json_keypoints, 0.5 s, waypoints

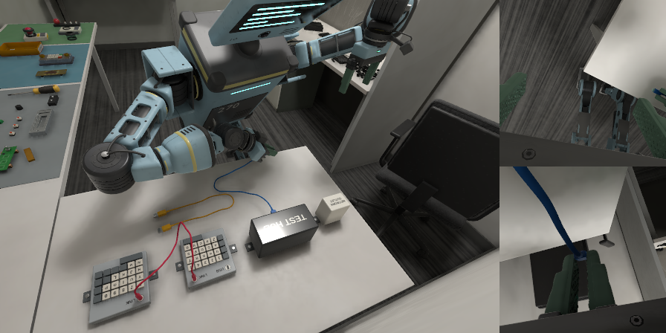R 356 -18 78, 13 81 -58, -98 21 6, 10. L 429 216 311, 0 0 -100, 0 -100 0, 110. Base. Camera 776 -466 628, -53 44 -73, 58 81 8
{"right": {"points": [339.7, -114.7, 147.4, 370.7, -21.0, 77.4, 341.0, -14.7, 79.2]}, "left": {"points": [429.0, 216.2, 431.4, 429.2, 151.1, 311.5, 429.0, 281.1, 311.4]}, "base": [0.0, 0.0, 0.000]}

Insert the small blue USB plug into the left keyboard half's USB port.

{"right": {"points": [378.5, -174.4, 203.9, 402.9, -88.1, 123.6, 388.3, -77.6, 133.0]}, "left": {"points": [428.1, 216.1, 431.7, 428.5, 150.9, 311.8, 428.3, 280.9, 311.6]}, "base": [-0.3, 0.2, 0.000]}
